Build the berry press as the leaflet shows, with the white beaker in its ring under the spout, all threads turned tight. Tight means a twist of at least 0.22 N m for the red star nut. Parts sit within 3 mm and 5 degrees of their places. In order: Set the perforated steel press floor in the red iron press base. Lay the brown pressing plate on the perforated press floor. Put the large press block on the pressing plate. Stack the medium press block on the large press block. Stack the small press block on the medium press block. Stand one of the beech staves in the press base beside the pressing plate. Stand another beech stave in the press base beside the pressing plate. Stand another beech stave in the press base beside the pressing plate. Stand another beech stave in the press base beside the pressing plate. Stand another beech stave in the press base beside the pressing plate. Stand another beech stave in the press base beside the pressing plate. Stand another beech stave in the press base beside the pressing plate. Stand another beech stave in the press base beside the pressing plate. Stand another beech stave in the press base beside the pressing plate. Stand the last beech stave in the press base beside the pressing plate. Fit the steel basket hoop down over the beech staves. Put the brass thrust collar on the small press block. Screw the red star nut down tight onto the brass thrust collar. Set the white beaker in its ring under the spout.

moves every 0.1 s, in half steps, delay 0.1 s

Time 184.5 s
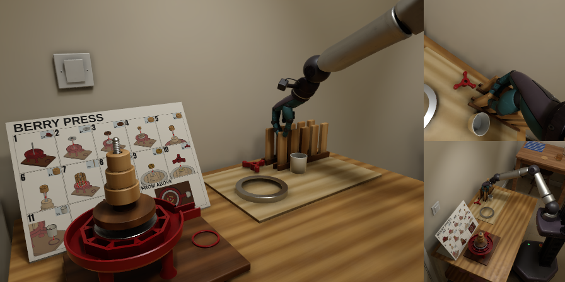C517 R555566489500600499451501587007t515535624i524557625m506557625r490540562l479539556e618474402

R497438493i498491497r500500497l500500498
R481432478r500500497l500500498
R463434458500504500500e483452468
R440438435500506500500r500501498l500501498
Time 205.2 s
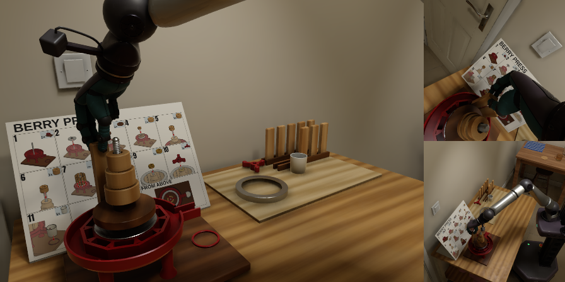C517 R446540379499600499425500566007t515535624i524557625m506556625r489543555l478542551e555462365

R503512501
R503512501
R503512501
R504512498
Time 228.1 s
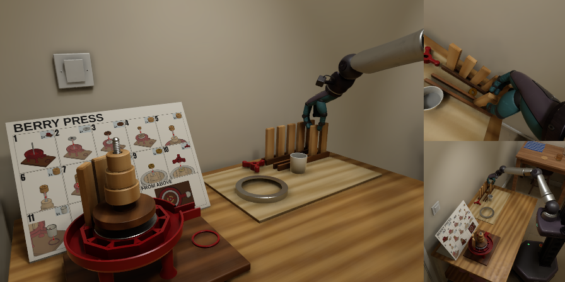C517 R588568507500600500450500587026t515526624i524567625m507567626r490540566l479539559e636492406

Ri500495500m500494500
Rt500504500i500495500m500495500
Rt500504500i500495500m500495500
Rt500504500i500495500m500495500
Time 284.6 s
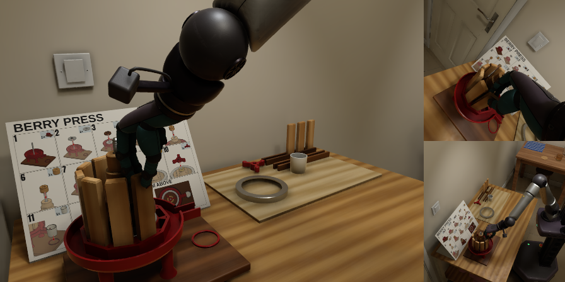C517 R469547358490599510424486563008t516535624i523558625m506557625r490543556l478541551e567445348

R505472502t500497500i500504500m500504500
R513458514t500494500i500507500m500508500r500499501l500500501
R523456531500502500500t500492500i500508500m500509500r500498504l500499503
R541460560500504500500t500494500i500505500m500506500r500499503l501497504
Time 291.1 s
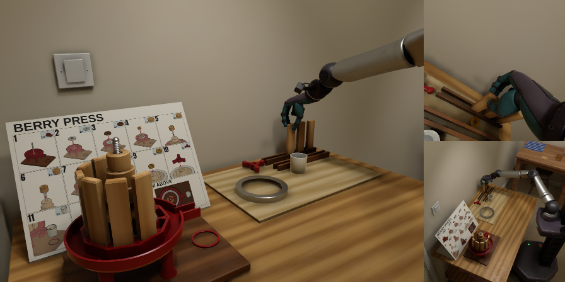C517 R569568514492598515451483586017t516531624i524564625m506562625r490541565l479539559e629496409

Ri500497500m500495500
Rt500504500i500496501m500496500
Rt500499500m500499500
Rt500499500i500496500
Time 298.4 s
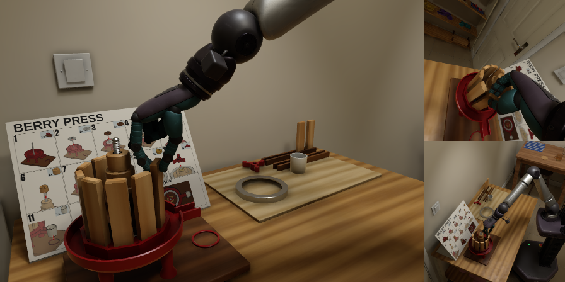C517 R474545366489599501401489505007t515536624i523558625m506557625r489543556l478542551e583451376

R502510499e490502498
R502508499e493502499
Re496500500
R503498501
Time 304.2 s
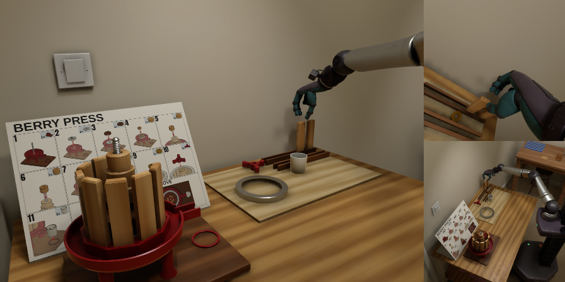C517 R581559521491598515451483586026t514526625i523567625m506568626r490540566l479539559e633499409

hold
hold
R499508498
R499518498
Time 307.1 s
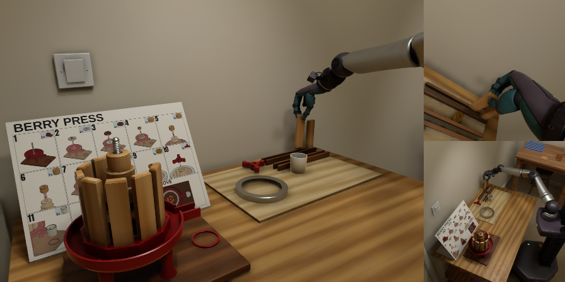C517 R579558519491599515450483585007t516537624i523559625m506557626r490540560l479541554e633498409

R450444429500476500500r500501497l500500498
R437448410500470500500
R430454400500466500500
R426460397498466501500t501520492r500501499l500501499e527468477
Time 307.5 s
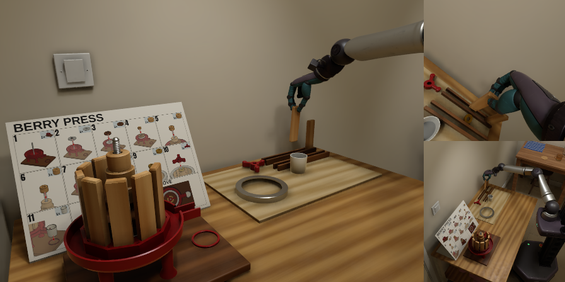C517 R569549506489598513437483576007t516536624i523559625m506557625r490541557l479541552e639489404

R423464395498466501500e521472479
R423468395497466499500e517474479
R425470394499468498500r499501499l500501499e510474484
R425472394500468500500
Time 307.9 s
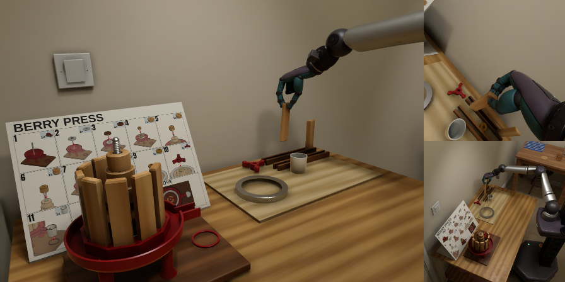C517 R556543487487599510423484561007t516536624i523559625m506557625r490542556l478542551e642484400

R423472395498468501500
R422474393498468501500
R423476395497468499500
R422476393499468498500e488488499
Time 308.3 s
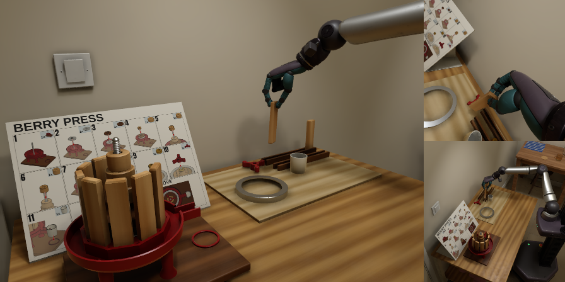C517 R542539469486599507412484545007t516536624i523559625m506557625r489543556l478542551e641480398

R422478393500468500500
R422478393500468500500
R425480394500468500500
R423480395499468498500
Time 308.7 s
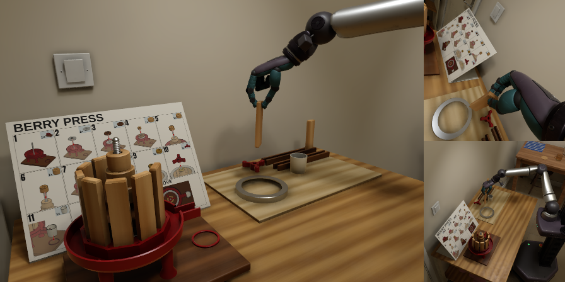C517 R528535450485599505405484527007t516536624i523559625m506557625r489543556l478542551e638478399

R422484393499468498500
R422484393498468501500e459500512
R424484392498468501500e458504515
R425484394500468500500e452504515
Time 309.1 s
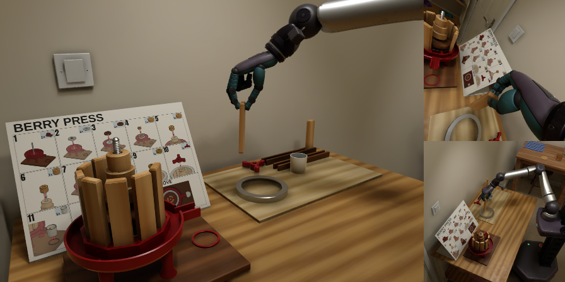C517 R512532429485599501401485506007t516536624i523559625m506557625r489543556l478542551e631477400

R423486395500468500500e443502515
R422488393500468500500e437504516
R422488393500468500500t500520492i499491497e432504514
R422490393499468498500e425508515
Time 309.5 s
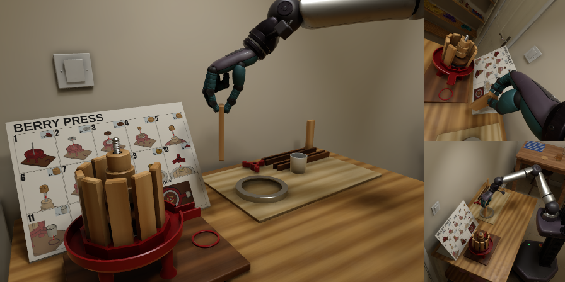C517 R498531410486599498402486486007t515536624i523559625m506557625r489543556l478542551e620477403

R423492395500468500500e420510513
R423494395500468500500e415514511
R425496394500466500500e411518508
R426500395500464500500e405522504
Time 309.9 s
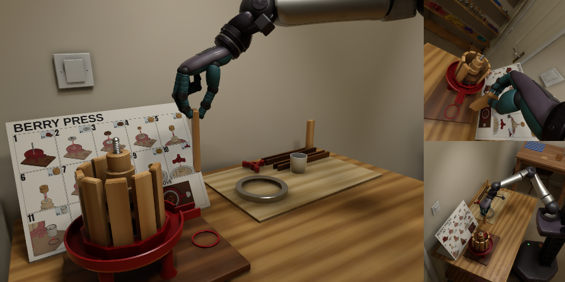C517 R484530392487599495407486466007t515536624i523559625m506557625r489543556l478542551e606479405

R432506406500466500500e409526502
R443514418500470500500e419526500
R461524443500480500500e444526502
R477534464e464522503
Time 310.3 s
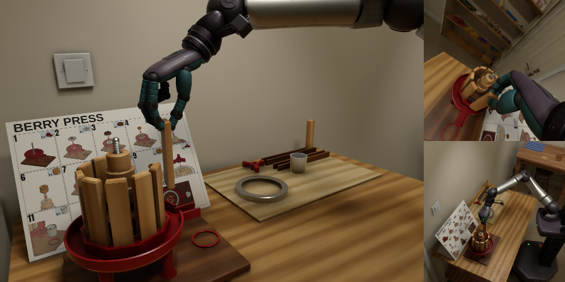C517 R474533379489599493414487451007t515536624i523559625m506557625r489543556l478542551e591483405

R491536484e483520506
R499532494
R501520497
hold
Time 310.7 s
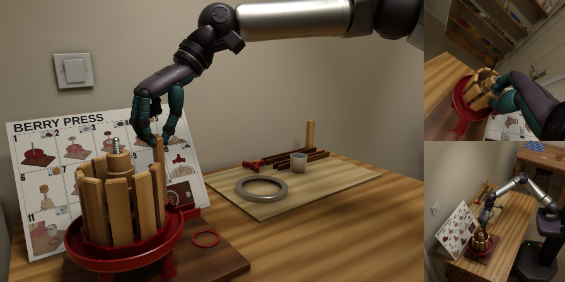C517 R473538377489599493414487451007t515536624i523559625m506557625r489543556l478542551e589486406

hold
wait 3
R504498500
R505500502
hold
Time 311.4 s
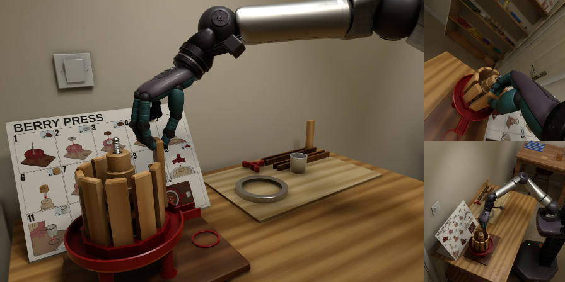C517 R474539378488599493414487451007t515536624i523559625m506557625r489543556l478542551e590486406

hold
hold
hold
R498502496501496502500
R496504495501494502500
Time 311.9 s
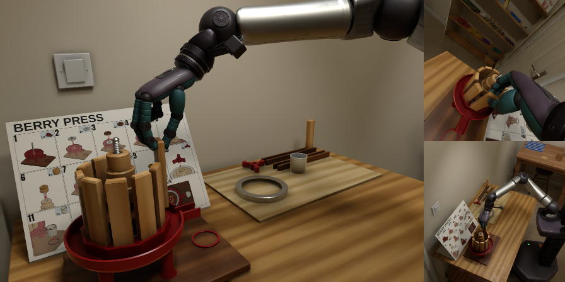C517 R474539378488599493414486451007t515536624i523559625m506557625r489543556l478542551e590486406

R494506492501492502500
R494506492501490502500
R495508494501492502500
R499510498
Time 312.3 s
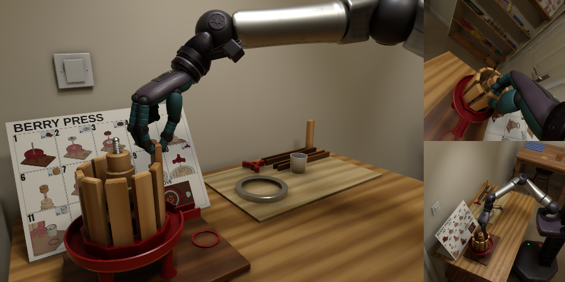C517 R472540376488599493417486446007t515536624i523559625m506557625r489543556l478542551e588489406

R502512499
R502512499
R502512499
R502512499
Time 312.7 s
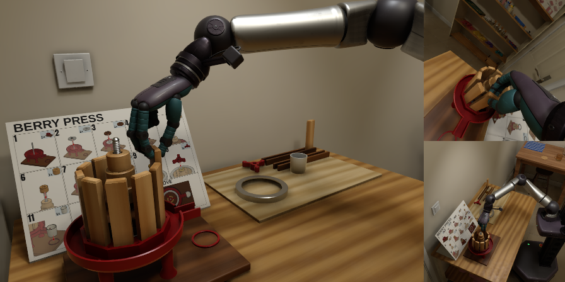C517 R472543376488599493417486445007t515536624i523559625m506557625r489543556l478542551e587490407

R502512499
R502512499
R502512499
R502512499
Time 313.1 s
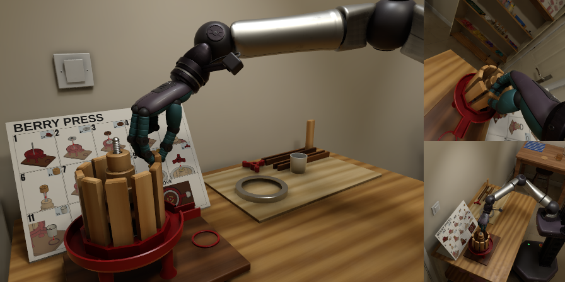C517 R472545376487599493417486446007t515536624i523559625m506557625r489543556l478542551e587491407

R502512499
R504512498
R504508498
hold
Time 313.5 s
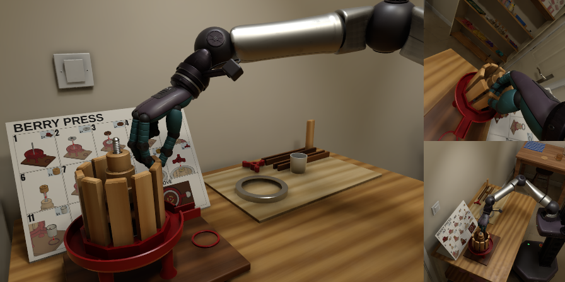C517 R472547376487599493417486446007t515536624i523559625m506557625r489543556l478542551e587492407

R502498499
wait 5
R502500499t500511497i499495499m500494498
R502498499t500501500i500499500m500499500
R502486499t500498500i500502500m500502500
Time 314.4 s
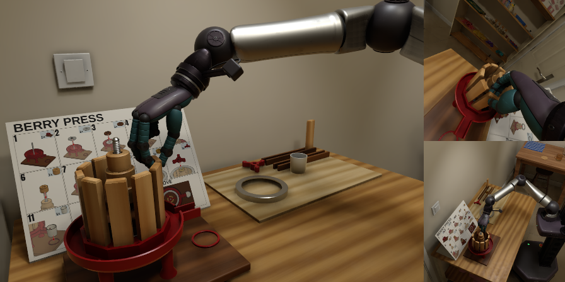C517 R472547376487599493417486446008t515535625i523559625m506558626r489543556l478542551e587492407

R505472502t500497500i500504500m500504500
R515458513501504502500t500492499i500510500m500510499r500499502l500499501
R528456533500510500500t500491499r500499504l500499502
R549462559500520500500t500494500i500504500m500506500l501498505
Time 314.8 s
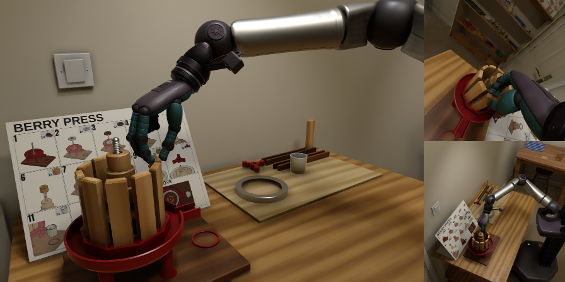C517 R474541379487599494416486447023t515529624i523567625m506566625r490542558l478542552e590488407

R565470580500528500500m500501500r500499506l501499503
R579478596498534501500l501498505e597474501
R586486601498534501500r500500503e601482500
R586492606500534500500r500500502l501499504e598488497
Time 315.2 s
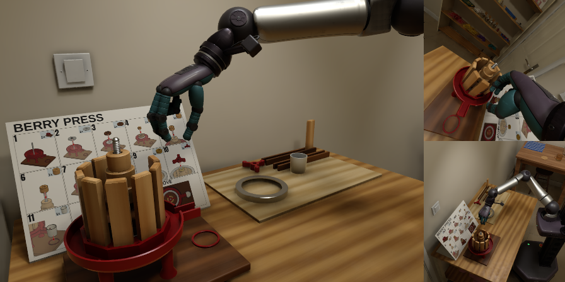C517 R486537394486599495408485464026t515526625i523567625m506567625r490541563l478539557e606483407

R586496606500534500500r500500502
R586500606500534500500
R586500606500532500500r500500501
R587502603500532500500r500499501
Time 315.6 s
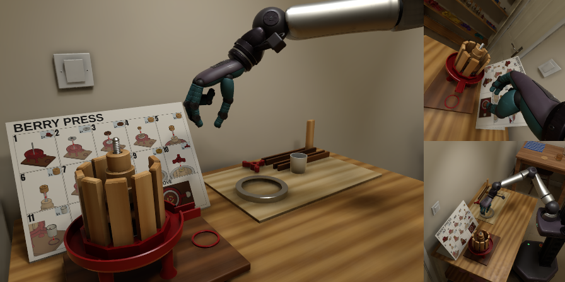C517 R499537411485599498403485482026t515526625i523567625m506567625r490541565l479539559e622481405

R585504604500532500500e568500484
R585506604500532500500e564506486
R585508604500532500500
R585508604500532500500
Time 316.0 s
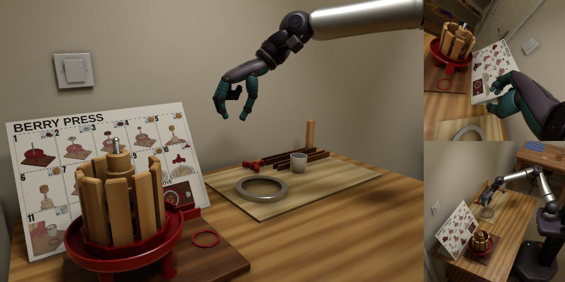C517 R516538433484599501401484503026t515526625i523567625m506567625r490540566l479539560e634481402

R585508604501532502500
R585510604501532502500
R585510604500530500500e535512490
R585512604500530500500e528514494
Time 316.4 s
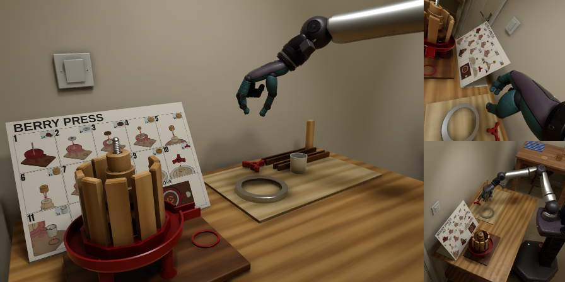C517 R530539449484599504403483520026t515526625i523567625m506567625r490540566l479539560e641482400

R583512605500532500500e522516496
R582512603502532499500e519514498
R584512602502532499500
R584514602503532501500
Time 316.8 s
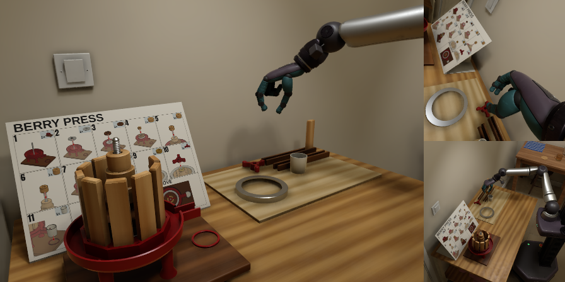C517 R545542468485599506409484538026t515526625i523567625m506567625r490540566l479539560e645485399

R584516602501532502500
R582516603500532500500
R582518603500532500500
R582518601502532499500e490530516
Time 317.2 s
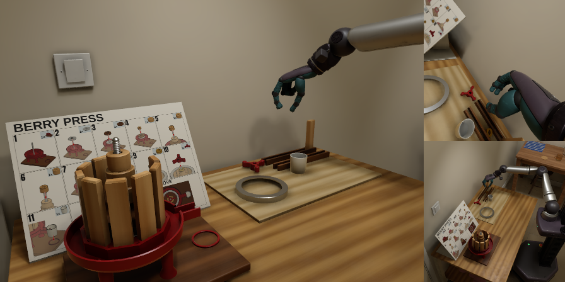C517 R560545487486599509418483555026t515526625i523567625m506567625r490540566l479539560e645488401

R582520601502532499500
R582522601502534499500
R582524601503534501500
R580526598503534501500
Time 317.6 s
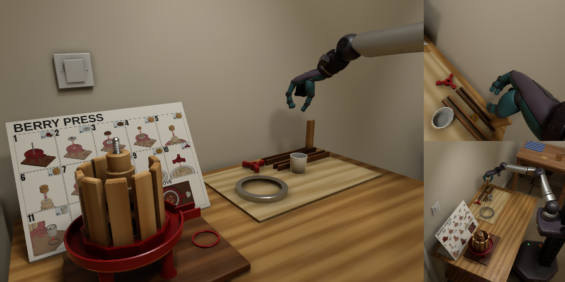C517 R576550508488599512433483572026t515526625i523567625m506567625r490540566l479539560e641495405

R576528595502534499500
R566530582502532499500
R552530564502526499500
R535526543502518499500
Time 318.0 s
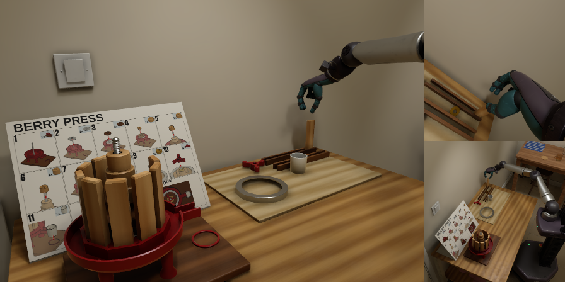C517 R587555522490599514446483583026t515526625i523567625m506567625r490540566l479539560e633502410

R521522526
R509514511
hold
hold
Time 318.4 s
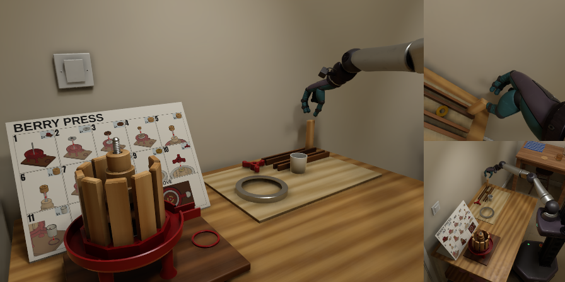C517 R591559527491598515451483586026t515526625i523567625m506567625r490540566l479539560e630506411

R501498497
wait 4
R497498495
hold
R497496495
